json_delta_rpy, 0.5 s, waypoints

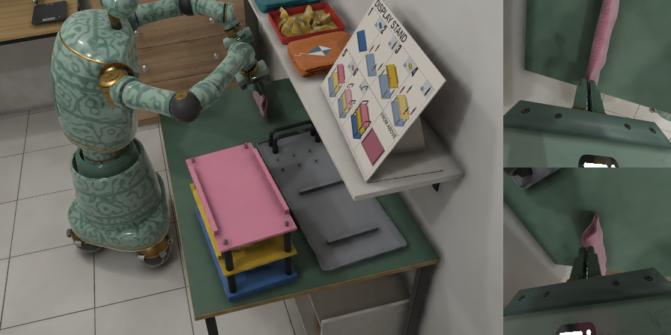R 635 -231 136, 33 24 -91, -94 1 -34, 4. L 636 -24 137, 33 -25 -91, -94 -1 -34, 4. Base. Camera 329 -1817 1237, 11 73 -67, 97 -21 -7

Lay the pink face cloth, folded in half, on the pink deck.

{"right": {"position": {"x": -68.4, "y": 1.5, "z": 117.0}, "rotation": {"roll": 0.2, "pitch": 11.1, "yaw": -0.1}, "grip": 0.00}, "left": {"position": {"x": -69.8, "y": 0.1, "z": 117.4}, "rotation": {"roll": -0.4, "pitch": 11.2, "yaw": -0.4}, "grip": 0.00}}
